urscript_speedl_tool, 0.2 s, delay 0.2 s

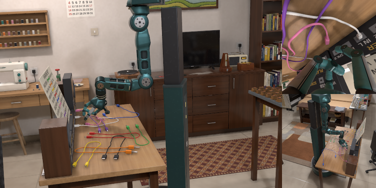R -360 573 1880, -66 75 3, -69 -59 -42, 40, tips 0 30 106, 24 14 152, -24 14 152. Base. Camera 628, -1 23 97, 100 5 0

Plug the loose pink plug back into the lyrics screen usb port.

speedl(in_tool([-0.002, 0.005, -0.011, 0.00, 0.44, 0.34]), a=5)
rq_move(186)
set_thumb([0.000, 0.000, 0.000])
set_index([0.000, 0.000, 0.000])
set_middle([0.000, 0.000, 0.000])
set_base([0.000, 0.000, 0.00])
